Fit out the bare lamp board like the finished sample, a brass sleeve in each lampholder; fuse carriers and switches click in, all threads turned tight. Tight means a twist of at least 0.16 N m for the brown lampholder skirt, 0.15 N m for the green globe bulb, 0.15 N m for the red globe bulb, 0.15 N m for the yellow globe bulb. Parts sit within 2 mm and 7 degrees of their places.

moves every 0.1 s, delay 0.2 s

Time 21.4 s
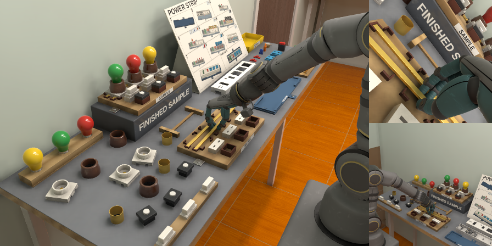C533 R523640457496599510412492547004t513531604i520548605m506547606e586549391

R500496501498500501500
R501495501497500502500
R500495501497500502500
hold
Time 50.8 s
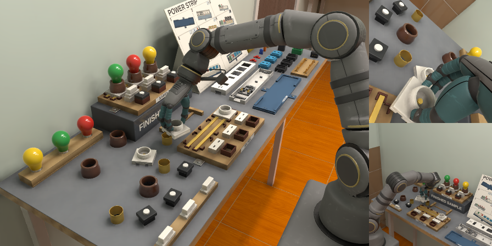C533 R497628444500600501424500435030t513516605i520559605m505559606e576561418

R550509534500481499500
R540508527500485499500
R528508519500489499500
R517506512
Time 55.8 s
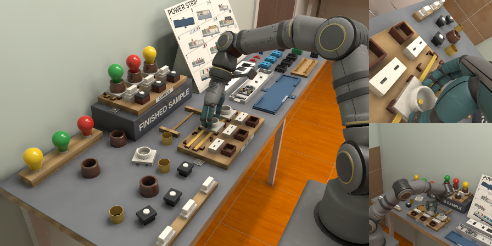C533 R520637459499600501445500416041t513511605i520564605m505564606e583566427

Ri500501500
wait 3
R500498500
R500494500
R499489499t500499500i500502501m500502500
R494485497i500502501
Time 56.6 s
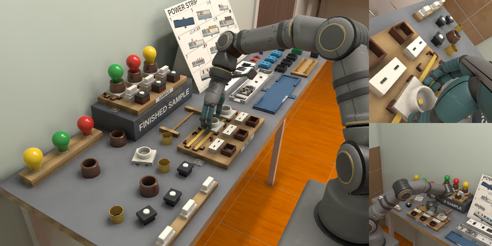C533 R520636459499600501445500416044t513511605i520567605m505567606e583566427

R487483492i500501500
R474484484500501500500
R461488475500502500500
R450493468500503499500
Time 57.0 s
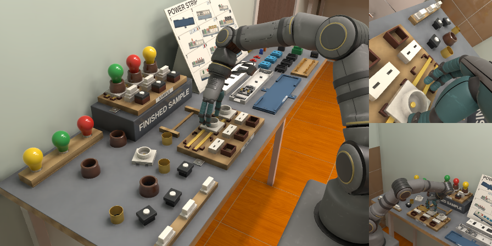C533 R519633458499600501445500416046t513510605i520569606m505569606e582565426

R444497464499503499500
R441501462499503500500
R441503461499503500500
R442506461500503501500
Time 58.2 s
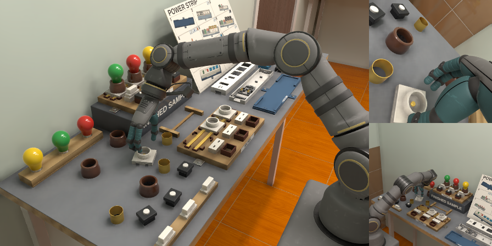C533 R475635430500600500439500421046t513510605i520569605m505569606e559573423

hold
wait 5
R501503502
R501507503
R501512503
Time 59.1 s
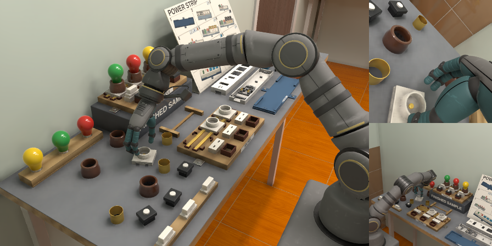C533 R474635429500600500439500421046t513510605i520569605m505569606e558573423

R501513502t500503500i500497500m500497500
R500512501t500505500i500495500m500495500
R500509500i500495500m500494500
R500505500t500505500i500495500m500494500
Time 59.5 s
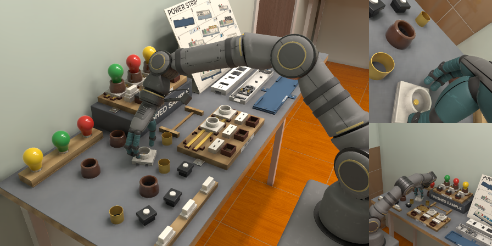C533 R474639430500600500439500421044t513511605i520567605m505568606e558574423

Rt500505500i500495500m500494500
Rt500499500i500495500m500494500
Ri500497500m500499500
Rt500509498i499497499m500496498
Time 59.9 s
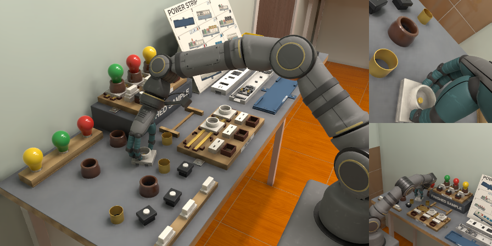C533 R474641430500600500439500421034t513515605i520562605m505562606e558575424

Rt501519496i499495498m500494497
Rt502524494i499492498m500491497
Ri499491498
Ri499490498m500489497
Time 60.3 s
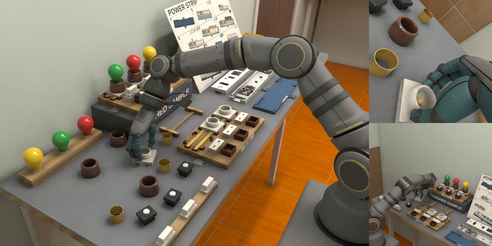C533 R474641430500600500439500421031t513517604i520560605m505560605e558575424

Rt501520495
R501497501t501514497i499493499m500492498
R502492501500501500500
R509484504500503500500
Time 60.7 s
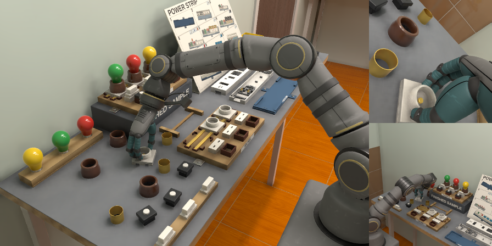C533 R474641430500600500439500421030t513517604i520560605m506560605e558575424

R521477508500507500500m499492497
R536475513500512500500
R550478518500517500500t501517496i499492498m499491497
R559485520499519499500t501519496i499491498m500490497
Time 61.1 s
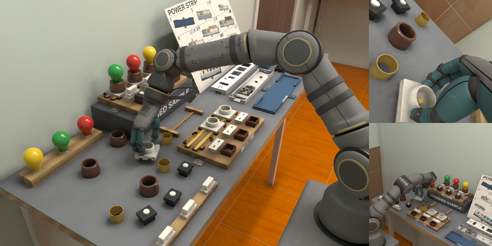C533 R477636431500600500435500424031t513517604i520560605m505561605e561572423

R562491522499521499500t502521495i499490498
R559496521500520499500
R552500519500518499500
R541503514500513499500m500489496
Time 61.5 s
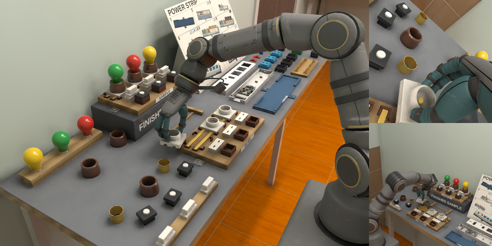C533 R495631437500600500421500439030t513517605i520560605m505560605e575560417

R528505510500509500500
R517505506500505500500
hold
hold
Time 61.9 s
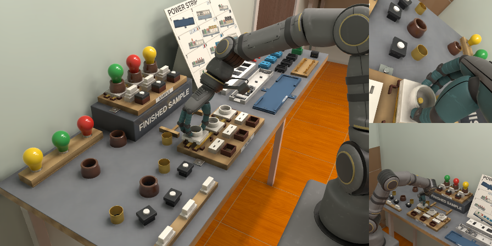C533 R508632442500600500413500451030t513517605i520560605m506560605e583555410

hold
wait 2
R500501501499502499500
R500503501498503499500
R500504501
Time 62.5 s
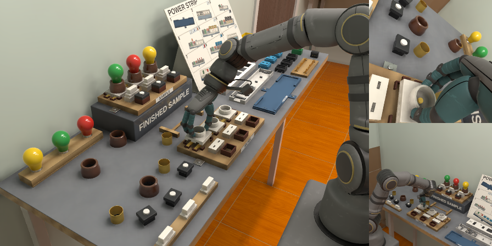C533 R510633442500600500412500452030t513517605i521560605m506560605e584554409

R500505500499502500500
R500505500
R500505500
R500505501
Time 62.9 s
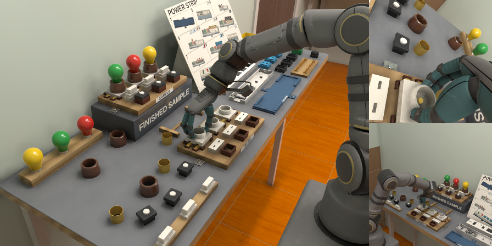C533 R510634442501600499411500455030t513517605i521560605m506560605e584555410

R500506501
hold
R500503500
hold
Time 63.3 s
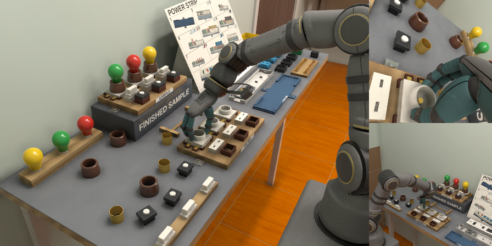C533 R510636442500600499411500455030t513517605i521560605m506560605e584555410

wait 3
R499500500
hold
R499501500
hold
hold
Rt501516496i499493498m499492498
R500500500t500505499i500498499m500497499
Rt500499500i500501500m500501500
Rt500499500i500501500
Rt500499500i500502500m500502500
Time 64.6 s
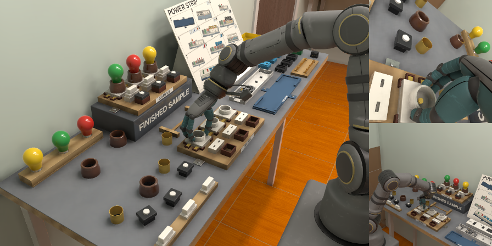C533 R509636442500600499411500455032t513516605i521560605m505561605e583555411

Rt500498500i500503500m500502500
Rt500495500i500506500m500506500
hold
Rt500497500
Rt500499500m500501500
Ri499501500
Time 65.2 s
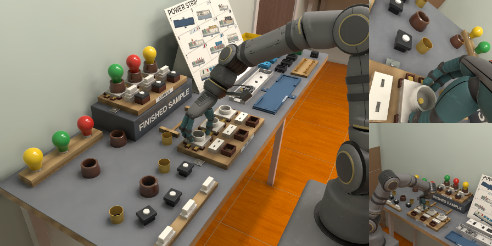C533 R510637442500600499411500455043t513511605i521566605m506567605e584555411

Rt500501500
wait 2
R500498500
R500493500
R499488500
R496484496
R492483490500501500500t500502500i500498500m500498500
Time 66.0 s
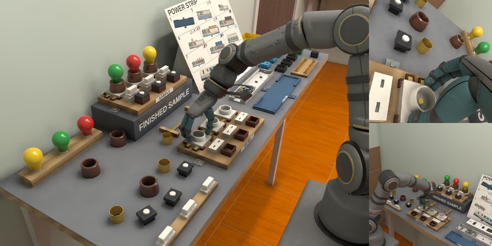C533 R510636442500600499411500455044t513511605i520568605m506568605e584555410

R483484477500502500500t500506499i500497500m500497499
R474488464500504500500t500502500i500498500m500498500
R466492452500505500500
R462495446500506500500
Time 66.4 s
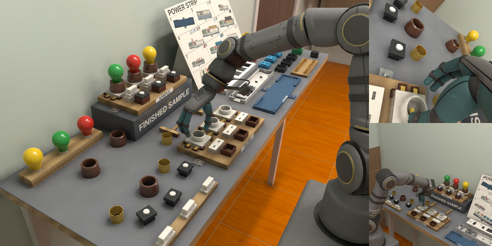C533 R507631439500600499410500456041t513513604i520566605m505566605e583553407

R460498442500506500500t500499500
R459500442500506500500
R458502441500506501500
R458503441500506501500
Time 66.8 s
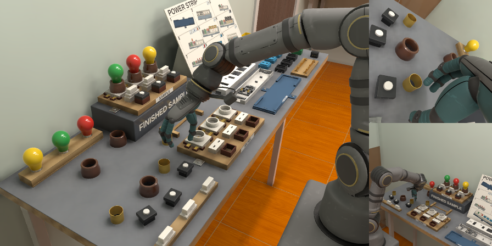C533 R496629423501600499408500462040t513513605i520566605m505565605e581552400

R458504441500506501500
R458505441500506501500
R459506442500506501500
R460508444500506501500
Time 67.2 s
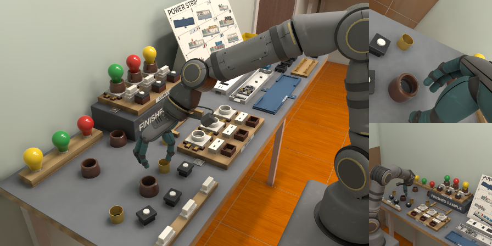C533 R483630405501600499405501468040t512513604i520566605m505565605e576552399

R465509450500506501500
R470510459500505501500
R479510471
R486509482
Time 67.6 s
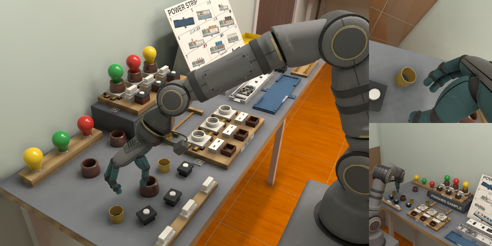C533 R470632386501600499403500474040t512513604i520566605m505565605e567555396

R494506491500501500500
hold
hold
R500500500
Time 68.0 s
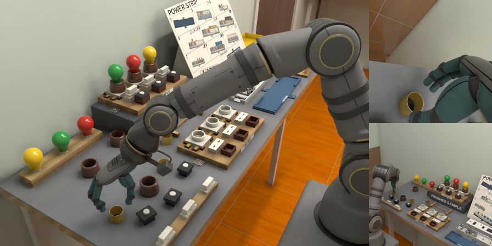C533 R464635379500600499403500477040t512513604i520566605m505565605e561557394

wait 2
R500503502
R500507502
R500511503
R500512502501500500500t500503500i500497500m500497500
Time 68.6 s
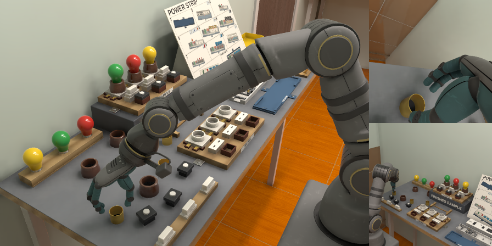C533 R464636378500600500403500477040t512513604i520566605m505565605e560557394

R500511501t500505500i500495500m500495500
R500508501m500495500
R501505501t500504500i500495500m500495500
Rt500504500i500495500m500495500
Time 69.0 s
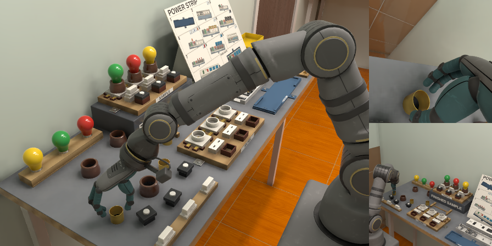C533 R464639379500600500403500477035t513515604i520563605m505563605e559558394

Rt500504500i500495500m500495500
Rt500504500i500495500m500495500
Rt500499500i500495500m500499500
Rt500505499i500499500m500498499
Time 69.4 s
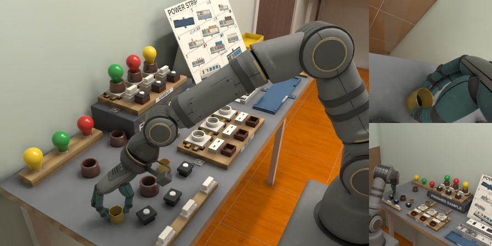C533 R464641379500600500403500477025t513519605i520557605m505557606e559558394

Rt501511498i500497499m500496498
Rt501516496i499496498m500494497
Ri499495498
Rt501514496i499493498m499492498
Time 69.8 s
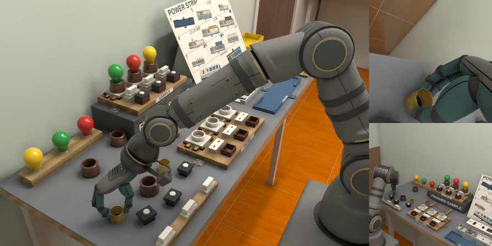C533 R464641379500600500403500477024t513519605i520556606m505556605e559558394

hold
hold
R500499501
hold
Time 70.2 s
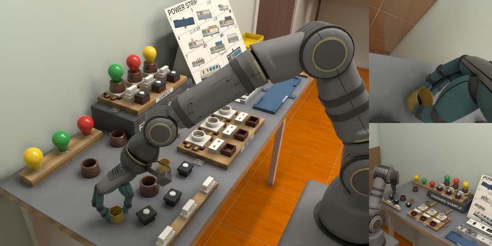C533 R464641379500600500403500477022t513522604i520556605m505556606e559558394

hold
R501494502
R503488504
R509479514
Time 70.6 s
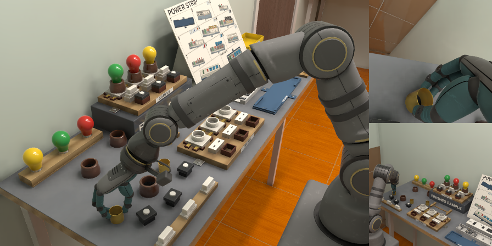C533 R464641379500600500403500477022t513521604i520556605m505555606e559558394

R517475525501500501500
R526474538502500501500
R533477548503500501500
R538482554503500500500
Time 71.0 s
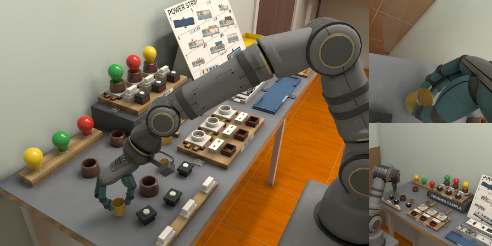C533 R466636382500600501403500477022t513521604i520556605m505555606e563556395

R540486557503500500500
R540489558503500500500
R540491559503500500500
R540493559503500500500
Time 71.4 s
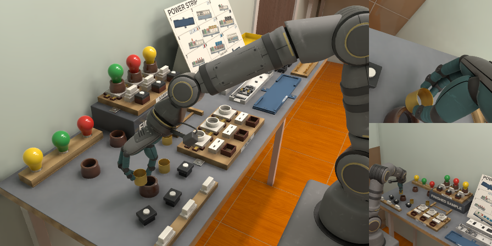C533 R477629398499600504403500477022t513521604i520556605m505555606e574552395

R541494559503500500500
R541496559504500500500
R541496559504500501500
R541497559
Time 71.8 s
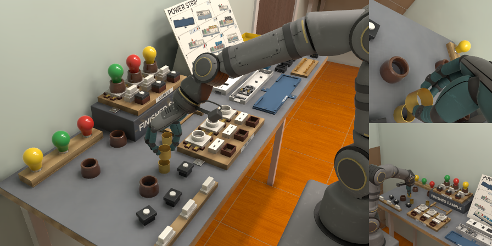C533 R490627417498600507403500477022t513521604i520556605m505555606e581550392

R541498559503500500500
R541499559503500500500
R541500559504500500500
R541500559504500500500
